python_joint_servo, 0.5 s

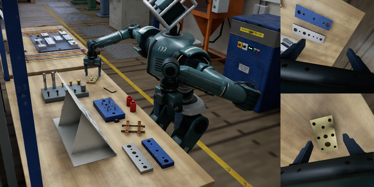R joints 100 105 -115 99 -95 76 117, 275 -577 48, 0 0 -100, -85 53 1, 80. L joints 111 96 -90 127 -78 108 -137, 287 401 239, 0 0 -100, -18 98 0, 110. Torso joints 378. Base. Camera 821 1221 809, -41 -80 -43, -90 44 4
right.servo_j([1.745, 1.835, -2.006, 1.727, -1.656, 1.319, 2.044])
right.gripper.move(0.080)
left.servo_j([1.946, 1.674, -1.569, 2.218, -1.365, 1.892, -2.385])
left.gripper.move(0.110)
torso.move(0.378)
base.move(0.000, 0.000, 0.000)

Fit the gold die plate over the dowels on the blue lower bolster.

right.servo_j([1.723, 1.803, -2.050, 1.689, -1.643, 1.252, 2.033])
left.servo_j([1.946, 1.673, -1.569, 2.218, -1.365, 1.892, -2.384])
